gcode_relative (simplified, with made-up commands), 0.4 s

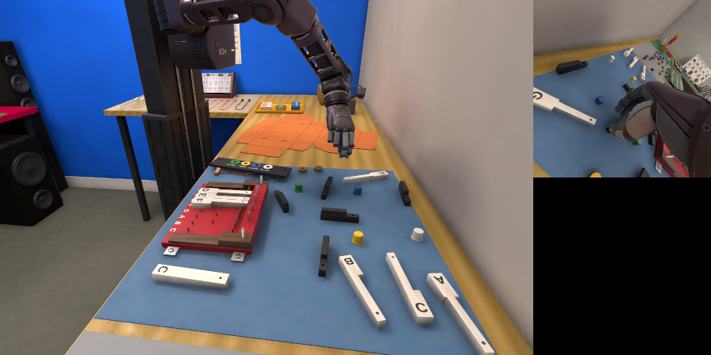R 534 -159 93, 0 0 -100, 43 -90 0, 20, tips 13 23 105, 20 56 105, 6 56 105, -9 34 55, -18 33 50. Base. Camera 622 -868 374, -35 82 -46, 92 38 -2

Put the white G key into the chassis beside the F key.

G91 G1 X37.6 Y21.2 Z-13.1 A0.0 B0.0 C8.3 S20.7
